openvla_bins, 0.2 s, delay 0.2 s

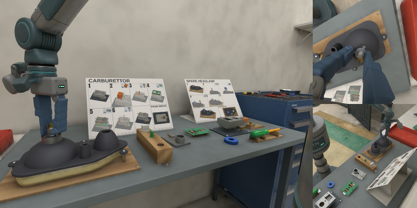R -307 72 446, -3 98 18, -96 -8 28, 30. Base. Camera 285, 2 -98 -18

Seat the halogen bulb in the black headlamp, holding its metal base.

126 118 127 128 128 128 84 128 128 128
